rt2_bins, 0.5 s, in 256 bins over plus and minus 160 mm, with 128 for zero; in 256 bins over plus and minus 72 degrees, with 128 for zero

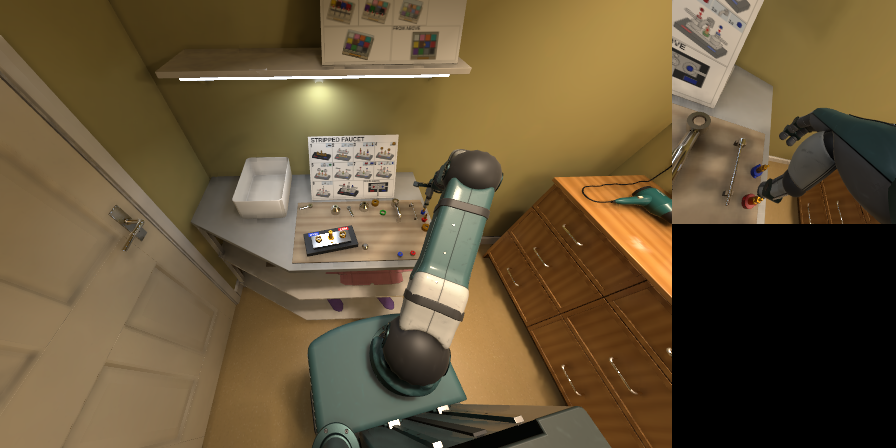R 621 -390 108, 0 1 -100, 80 -59 -1, 69, tips 15 5 125, 24 89 126, 7 89 125. Base. Head -12 52. Camera 14 156 821, 61 -13 -78, -21 -98 0

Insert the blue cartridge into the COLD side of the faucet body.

0 127 125 123 128 128 128 71 128 128 128 128 128 128 128 128 128 128 128 128 128 128
